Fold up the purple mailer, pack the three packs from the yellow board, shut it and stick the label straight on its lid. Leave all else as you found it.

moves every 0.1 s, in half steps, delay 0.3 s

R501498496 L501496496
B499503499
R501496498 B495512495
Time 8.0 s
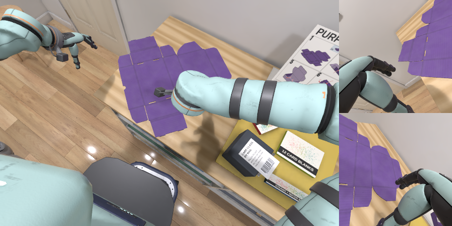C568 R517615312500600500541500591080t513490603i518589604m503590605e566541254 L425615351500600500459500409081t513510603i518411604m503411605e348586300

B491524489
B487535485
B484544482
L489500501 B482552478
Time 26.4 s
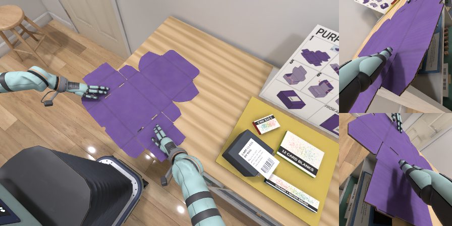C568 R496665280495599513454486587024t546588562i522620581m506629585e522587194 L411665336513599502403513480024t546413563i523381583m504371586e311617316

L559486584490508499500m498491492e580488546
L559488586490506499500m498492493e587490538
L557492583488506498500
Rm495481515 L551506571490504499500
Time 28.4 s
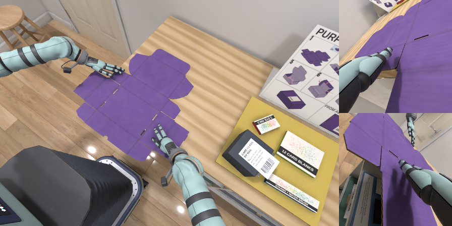C568 R496665280495599514454485587024t546588562i522620581m500628586e522587194 L423665362512598483401510488026t546413563i522379581m503370584e334614330

R502494501m502483515 L499482496m502504504
R500474506m503483515 L502456492502498501500m501504505
R506464513m503485512 L500456466503496499500
R516462516494502500500m502491506 L495476429502494494500m499499499
R531466520497504501500 L490494405501492492500m499498498
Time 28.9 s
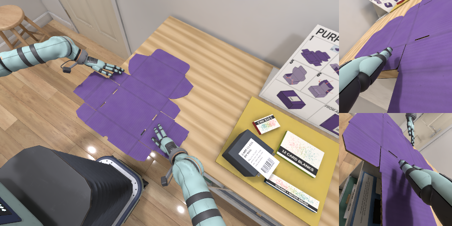C568 R496664280495599513454486588023t546588562i522620581m501626589e523586194 L423663362512598482401510488025t546413563i522379581m504372586e334614331

R548470526500504500500m500512491 L489502396501490492500m499498497
R558476529502504501500m499516487 L490506394502490494500
R559478531504504501500 L490506392502490494500e467542445
R561480532504504501500m500507492 L490506392501490492500e471554432
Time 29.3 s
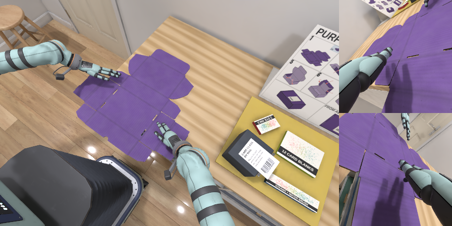C568 R500657284495599511455488589016t546588562i522620581m504612600e523582196 L423658349516598485402513483024t546413563i522379581m504373587e324613328

R562478530502504501500 L490506392501492492500e477556421
R558482529503504499500 L490504392502492492500
R555486532503504499500m500501499 L490504392502490492500
R545506535502504501500 L490506394502490492500
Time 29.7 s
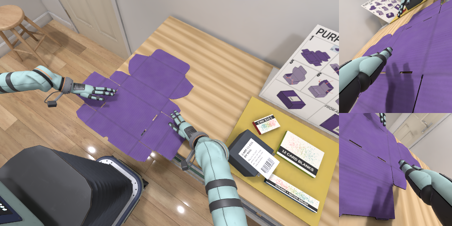C568 R514653291494599513458486589023t546588562i522620581m504627588e523585199 L421659325522597488405519475025t546413563i522379581m503372586e316622316

R534528538 L492506394502490492500
R527542542501502498500 L497512405501492492500
R522548543 L505520420498494493500
R514534530 L510530442497496495500
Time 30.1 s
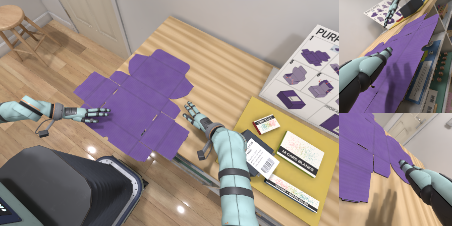C568 R526651299493599514460484590024t546588562i522620581m504629585e522588206 L419661301529595492408525468025t546413563i522379581m503372585e312634293

R502512513 L511538466497498497500
R487506521506500500500 L507544483
R473510544513496504500 L503546497m500501501
R464514560515494507500 L499532502m501501501
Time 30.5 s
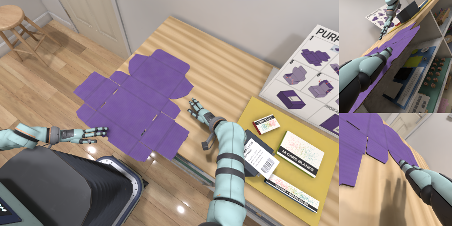C568 R531660307493599514461484591024t546588562i522620581m504629585e519597218 L420665284534594493412529463025t546413563i522379581m503372585e312638271

R459514563513496506500e469526557
R456512559511494504500e468520555 L498500499m500499500
R451508556510494503500e467518552
R463502537506496502500 L498480499498500499500m499501502
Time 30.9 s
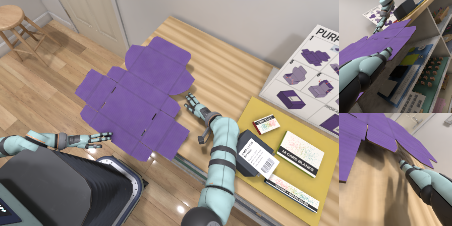C568 R526663316489597521459476588024t546588562i522620581m504629585e514602225 L422674282535593492412530463025t546413563i522379581m504371585e312639269

R484500512 L500454500498498499500m499501501
R496498501 L515442513496492499500m500501501
L530440531492486499500
L546452546489480501500
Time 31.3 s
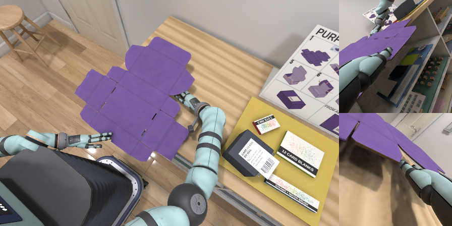C568 R517665328486595527456470585024t546588562i522620581m504629585e508606235 L421673282535593491412530463026t546413563i522379581m504370584e312639269

Ri501500501 L561470559489474501500
L565482565489474503500
Ri501500500 L564486564489474503500e590516535
Ri500500499 L552502554493480502500e559504559
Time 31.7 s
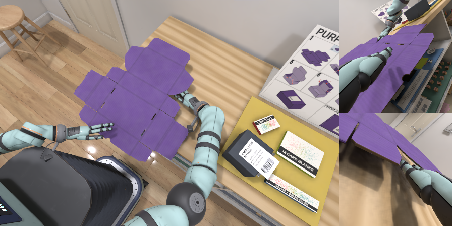C568 R517666328486595527456469585024t546588562i522620582m504629585e508606236 L428661288536593490416527452025t546413563i522379581m504371585e322643269

L537522543498488499500e531498548
Ri499500500 L516534524498494499500e510498522
Ri500499500 L498534506
L490532497m499501501
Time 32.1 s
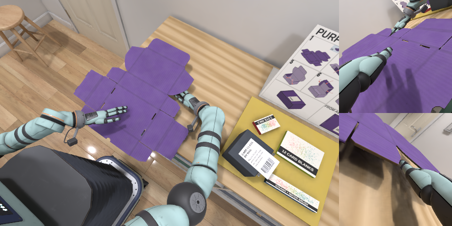C568 R517666328486595527456469585023t546588562i523619583m504629585e508606236 L442660302536593488426521436025t546413563i522379581m504371585e340647276

L491534495m497503503
Ri500504495 L492528498m496503505
Rt501500500 Lm496508510
Li499503504m495510513
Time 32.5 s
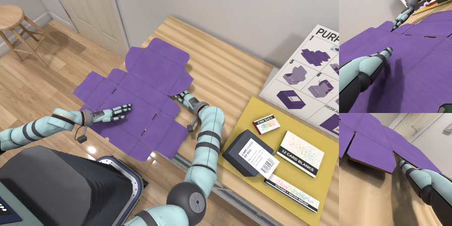C568 R517666328486595527456469585022t546588562i522617586m504629586e508606236 L444667305537592489428521434028t546413563i522379581m507366579e339647278

Li498503504m495513516
Rt501500499m499500500 Li498504505m494513517
R500488506507496492500t501500499 L494512498i498505506m494514518
R502482513515490480500i501503496 L494516498i497505506m493515518
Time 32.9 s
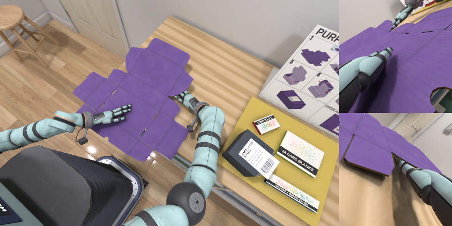C568 R517666328486595527456470585023t547587563i522618585m504629586e507606236 L443669305538592490428523435031t546413563i524376577m508364575e338647278

R501478517517488472500t500501499i501503495 L494516498i497506507
R503478518518486470500t499501499i501503495m501500500 Lm492516519
R503472516517484472500i500503494 Lm491517520
R503464511517484472500i500500499 Li497507508m491519521
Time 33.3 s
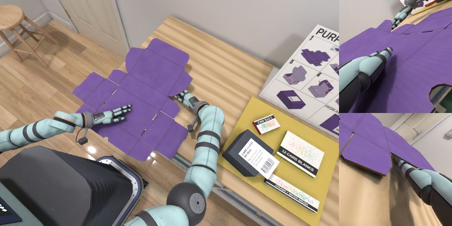C568 R518665330492594532451469581024t548587563i522618585m503629586e508606236 L443669305539592491428524435030t546413563i524376577m508364576e338647278

R502458507519484473500m501502498 Lm491519521
R503454503519482474500i500502497 Li497507508m490520521
R500450500519480474500i500503496m500502497 Li497508508m490519520
R494448498518480476500i500503497m500502497e516488478 Li497508509m489522522
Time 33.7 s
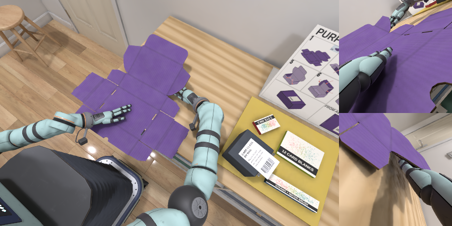C568 R520659333508589544435471571023t547587562i522619583m503627587e509606234 L443669305540591492428525435030t546413563i523377578m507365577e337646277

R489448494519478479500i500503497e516490478 Lm489521521
R485448493519476479500 Lm489522521
R476448488519476481500i500502497m499502498 L494518498i498509509m489524522
R468450483518474483500i500501499 Li499509509m490525523
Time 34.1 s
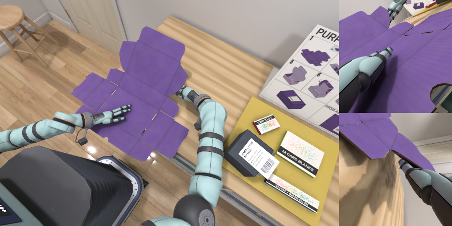C568 R520649334517579558421476556023t547588562i522619584m504628587e512604229 L443669305540591492428526435029t546413563i522378579m506365578e337647278

R451458489515474486500i500497503 Li499509509m490526523
R431462499509476490500i500500499m500501499 Li499509509m490527523
R422472500499478497500i500501498m500499501 Lm490528524
R420484494489480503500t499501499 Lm490530524
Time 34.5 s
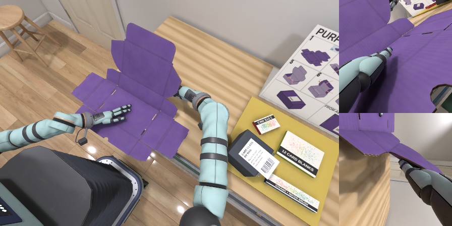C568 R516638331516567573409482537025t547587562i522620583m504630585e515603223 L444669305540591492428526435028t546413563i521379581m505366579e337647278

R435498479479488506500e510476503 Li500509509m490530524
R450512467471496512500e512474495 Li501508508m492531524
R463520465468504515500t493504499e511478493 Li502507507m494531524
R469522465465508516500t487507498e511480493 Lm495532524
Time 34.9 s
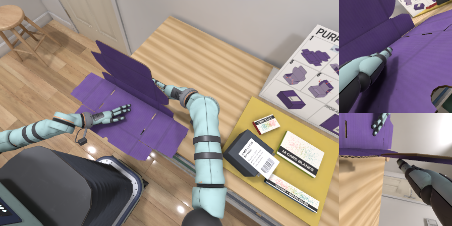C568 R501632330506566575403486520027t552585563i522620582m503629585e515601223 L443669305541591493429527435027t546413563i520380582m502367580e337647277

R474524464464512516500t484509498 Li503506506m495532524
R475524465464516516500t486508497 Lm496532524
R475526465466518514500t485509496
R476530463466518514500t483509496 L499526497488502513500
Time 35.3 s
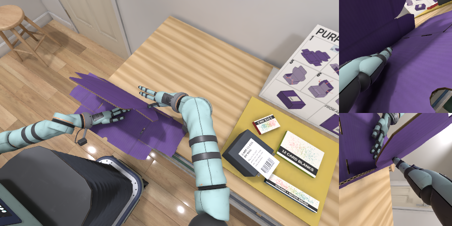C568 R493637321498581558404482521031t558581564i522621581m503629585e518597222 L443668305541591494429528435026t546413563i521381583m501368581e337647277

R474534462464518516500t484509494 Li501504504m497531523
R481540462464518514500t489505497 Li501503503
R483542461467518512500t496502498 Lm498530523
R486544460469516513500t498501500 Li500503503
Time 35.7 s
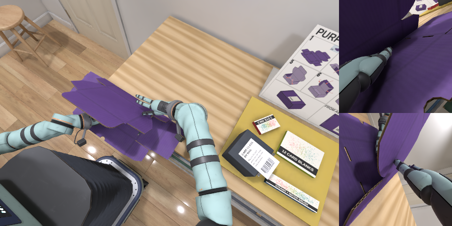C568 R488644312492592537409478535026t548586564i522621581m503629585e519594220 L443668305542591495430529435025t546413563i523382584m500369582e336647276

R490532472478512510500t500501500 Li499502502
Rt502500500 Lm498530523
R508490507491506503500t503499502i502498502 Li499502502m498529523
R521468521481512508500t505498501i503498503e504470528 Li499501501
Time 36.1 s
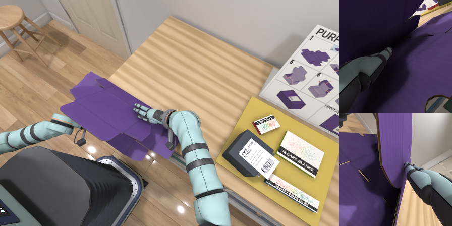C568 R483653303485598514417480551021t535592559i521622580m503629585e519595218 L442668305542591495430529435025t546413563i524382584m502369582e337647276

R531458535475518513500t504498502 Lm498529523
R535458547476520516500t504498502i500499502 Li498501501
R537468554478522516500t503498502 Li498500500m498529524
R541480557480524517500t504497502i499500500e479506554 Lm499529524
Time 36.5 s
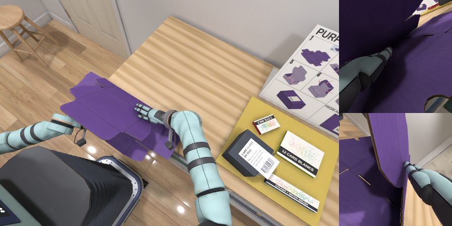C568 R484651303480598505422481560021t540591560i523621580m503629585e520592220 L442668305542591495430528434026t546413563i524381583m502368582e337647276

R540494559484524518500t503498502i499500500e468526553
R538506558484526518500t504497501e462534555 Li498500500m499531524
R536518553484528516500t505497501e456532553 Lm499531525
R533526548488530513500t503499500e453530554
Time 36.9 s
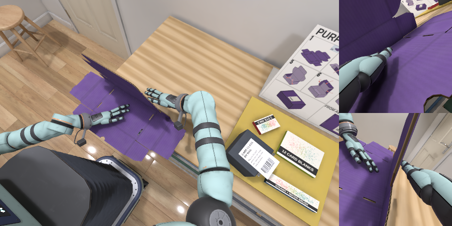C568 R491644313467594492436484575023t543589562i523621581m503629585e517590232 L442669305542591495430528434026t546413563i523381582m503368581e337647276

R521520532491522508500t501500500e465518537
R508510513497510503500t499501499 L503522497i499500500m498532525
R503502503
hold
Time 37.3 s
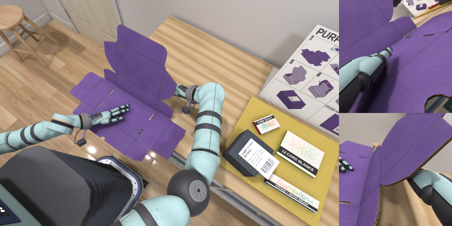C568 R499647325453588490455486588026t548586563i522621581m503629585e507597244 L442669305542591495430528434026t546413563i522380582m503368582e337647276

hold
Lm498533525
R502502501
R503504503t501500500 Li500499500
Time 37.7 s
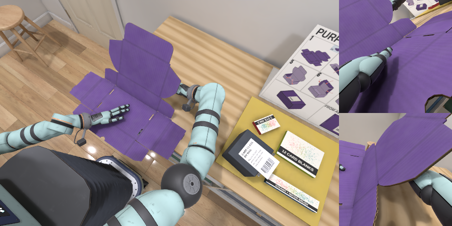C568 R499648326451587490459487590025t547587562i522621581m503629585e505598246 L442669305542591495430528434026t546413563i522380582m504368582e337647276

Rt499500500
Rt499500500 Li501500500
hold
Rt499500500
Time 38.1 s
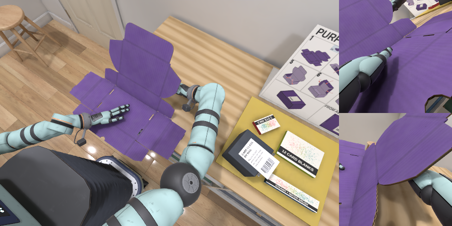C568 R499649327451587490459487590025t548587562i522621581m503629585e505598247 L442668305542591495430528434027t546413563i522379581m504368582e337647276

R502502492t501500500
R512516464497506501500t500501500e524524451
R523530436497512503500
R526534424499514504500
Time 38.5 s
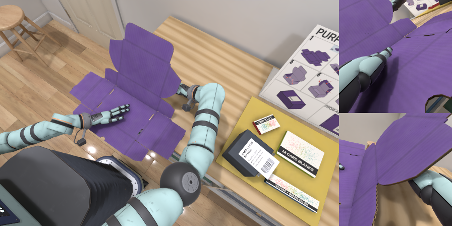C568 R499649327451587490459487590025t546587562i522621581m503629585e505598247 L442668305542591495430528434027t546413563i522380581m504368582e337647276

R525534422499514504500t501500500
R524534424496514505500t501499500
R521528429496512505500
R504504436499506502500
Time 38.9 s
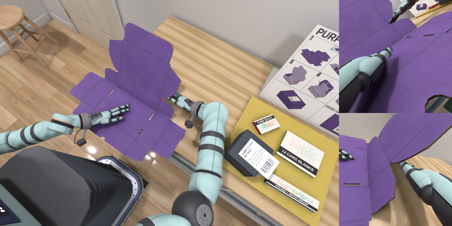C568 R504655313449586494468488594024t546588562i522621581m503629585e511603232 L442668305542591495430528434027t546413563i523380581m504368582e337647276

R487478443503500497500
R475470448504498495500
R466470454504496495500t499501500i501500500
R458470466t498501500
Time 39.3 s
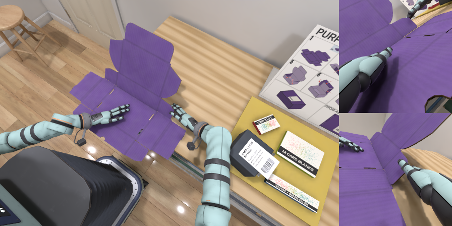C568 R506658298448585497475488596026t548587562i522621581m503629585e515606213 L442668305542591495430528434027t546413563i523380581m504368582e337647276

R448472479500498500500t499501500
R442476496497502503500t501499500e507480490
R439482512493506508500t501500500i502499500e506486508
R443488526492508512500
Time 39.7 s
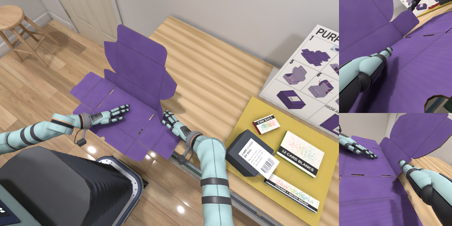C568 R497652289451587498473487595025t546588562i521621581m503629585e518601199 L442668305542591495430528434027t546413563i523380581m503368582e337647276

R449492536491510514500i503500500
R456498539489512513500i502501499
R463502538489516513500i500501500
R472504535489520513500i499500500m501499501
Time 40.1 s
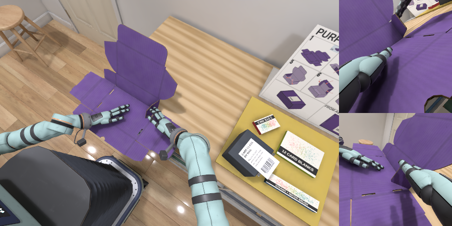C568 R484648292446584497479490597024t547587562i523620581m503629585e519598200 L442668305542591495430528434027t546413563i523380581m503368582e337647276

R478506531489520513500m501499501
R482506530489522513500i499500499m501499501
R490506524491518510500i500501498m501500500
R503500503500500500500
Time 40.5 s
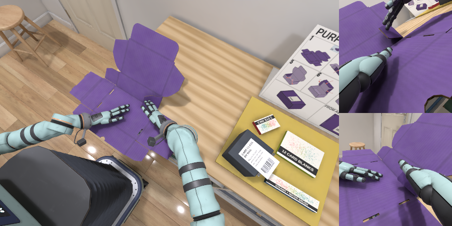C568 R476649299437578498493497600025t547587562i523621581m503629586e519600207 L442668305542591495430528434027t546413563i523380581m503368582e337647276

R518494483507482490500
R527492475511476487500
R531492474512476487500
R541494471512480487500
